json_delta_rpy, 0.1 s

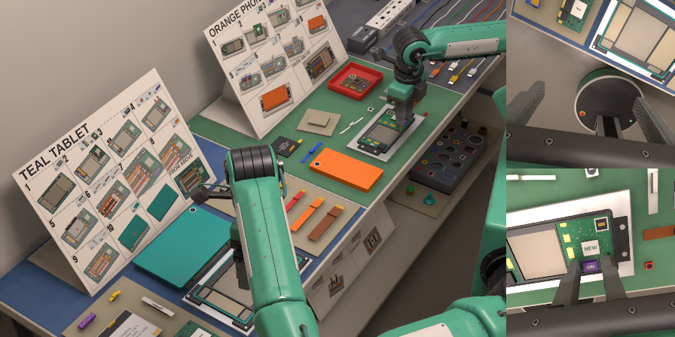R 391 -465 32, 1 0 -100, -27 -96 0, 26. L 511 246 227, 0 0 -100, 0 -100 0, 110. Base. Camera 137 1173 1318, 28 -70 -66, -94 -34 -4

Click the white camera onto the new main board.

{"right": {"position": {"x": 5.1, "y": -2.3, "z": 5.4}}}
